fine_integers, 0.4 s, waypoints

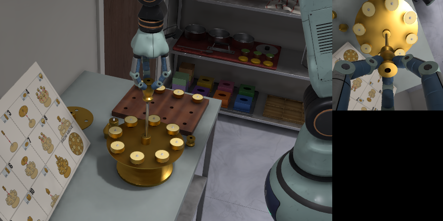R 425 -61 289, 0 3 -100, -23 97 3, 15, tips 0 -16 146, 13 8 146, -12 7 146. Base. Camera 394 942 901, -2 -82 -57, -100 -2 6
42495,-6133,28942,-3615,31188,441,1459,0,-1575,14585,1322,840,14558,-1239,749,14610,0,0,0

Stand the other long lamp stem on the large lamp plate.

42444,-6077,22937,-3611,31176,430,0,0,-460,14029,53,27,13831,61,-252,13810,-3,4,0
